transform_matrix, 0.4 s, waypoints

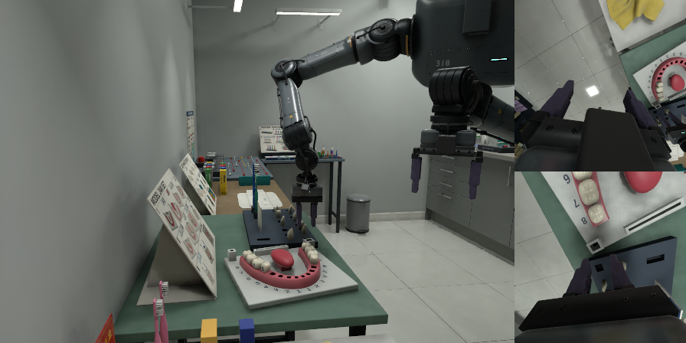R 259 -419 102, -1 0 -100, 50 -86 0, 35. L 462 -33 299, 0 0 -100, 0 -100 0, 94. Base. Camera 1256 -13 467, -85 -50 -18, -51 86 -1
right matrix: 0.863 0.505 -0.009 0.259 0.505 -0.863 0.000 -0.419 -0.008 -0.004 -1.000 0.102; gripper: 0.035
left matrix: 1.000 0.000 -0.001 0.462 0.000 -1.000 -0.001 -0.033 -0.001 0.001 -1.000 0.299; gripper: 0.094
base: 0.000 0.000 0.000

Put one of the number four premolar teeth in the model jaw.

right matrix: 0.806 0.592 0.002 0.130 0.592 -0.806 -0.002 -0.493 0.001 0.003 -1.000 0.081
left matrix: 1.000 0.000 0.000 0.462 0.000 -1.000 0.000 -0.033 0.000 0.000 -1.000 0.299
